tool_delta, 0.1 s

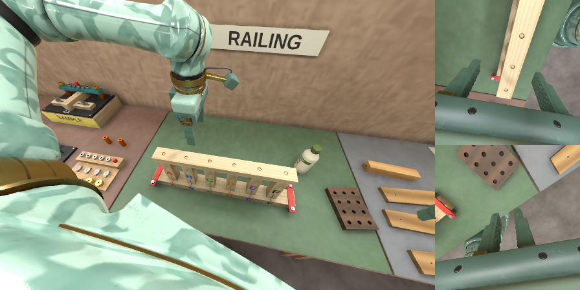R 475 359 78, 0 100 0, 83 0 -56, 21. L -57 289 286, -1 100 -1, -18 -1 -98, 79. Base. Head 28 52. Camera 1418, 0 78 62, 100 0 0

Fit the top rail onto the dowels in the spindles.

done
